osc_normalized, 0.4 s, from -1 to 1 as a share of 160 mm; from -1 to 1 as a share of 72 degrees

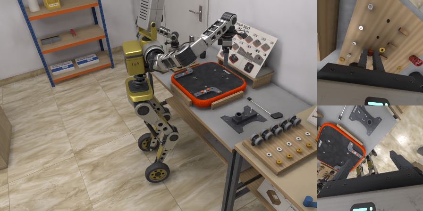R 392 -361 440, 0 0 -100, -38 -93 0, 110. L 319 403 52, 0 0 -100, 86 51 0, 17. Base. Camera -192 -1509 1127, 13 77 -62, 97 -22 -7

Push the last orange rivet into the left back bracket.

[0.000, 0.000, 0.000, 0.000, 0.000, 0.000, -1.00, 0.001, -0.006, 0.092, 0.000, 0.000, 0.000, 1.00, 0.000, 0.000, 0.000]
